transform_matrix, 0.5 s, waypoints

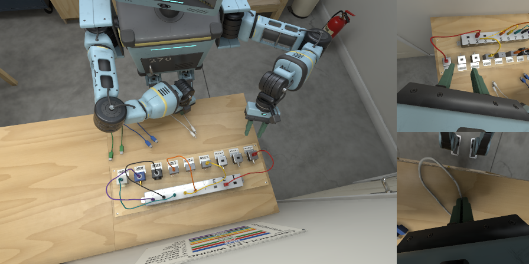R 266 19 872, 1 -1 -100, -37 93 -1, 2. L 496 251 1093, 47 -17 -86, -33 -94 0, 39. Base. Camera 706 -73 1847, -31 14 -94, 19 98 9
right matrix: -0.930 -0.368 0.006 0.266 -0.368 0.930 -0.005 0.019 -0.003 -0.007 -1.000 0.872; gripper: 0.002
left matrix: 0.816 -0.330 0.475 0.496 -0.283 -0.944 -0.170 0.251 0.504 0.004 -0.864 1.093; gripper: 0.039
base: 0.000 0.000 0.000

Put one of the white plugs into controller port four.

right matrix: -0.987 0.101 0.122 0.279 0.117 0.983 0.139 0.022 -0.106 0.151 -0.983 1.035; gripper: 0.000
left matrix: 0.816 -0.330 0.474 0.497 -0.283 -0.944 -0.170 0.251 0.504 0.005 -0.864 1.093
